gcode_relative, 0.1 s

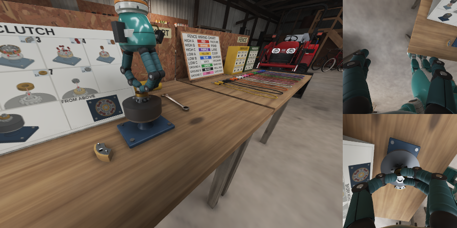R 423 -219 119, 1 -1 -100, -98 -18 -1, 8, tips 0 -14 130, 12 9 130, -12 13 132. L 445 355 426, 0 0 -100, 0 -100 0, 126, tips 0 75 145, 12 -74 147, -12 -74 147. Base. Head -46 30. Camera 171 -65 210, 60 -62 -50, -72 -70 0

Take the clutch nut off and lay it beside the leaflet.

T1 G91 G1 X0.7 Y-0.6 Z0.0 A0.1 B0.1 C6.7 S0.0
